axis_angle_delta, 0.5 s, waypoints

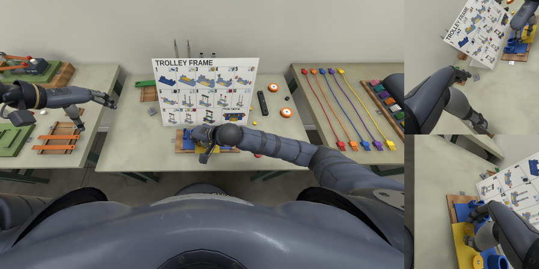R 355 9 44, 0 0 -100, 63 77 0, 26, tips 14 26 124, 25 69 126, 7 65 125, -10 42 56, -22 41 51. L 379 350 223, 0 0 -100, -77 64 0, 96, tips 15 12 123, 21 -106 124, 4 -106 125, -13 -107 122, -28 -104 102. Base. Head 0 63. Camera 112 0 612, 45 0 -89, 0 -100 0

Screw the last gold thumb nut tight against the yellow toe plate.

right position: 0.1 0.0 0.0; rotation: -0.44 0.84 -0.32 0.3; gripper: 3.4; thumb: 0.1 -0.3 0.0; index: -0.1 0.2 0.0; middle: -0.2 1.3 0.1; ring: 0.0 -0.2 0.8; little: 0.1 -0.3 0.8
left position: 0.0 0.0 0.0
base: 0.0 0.0 0.0
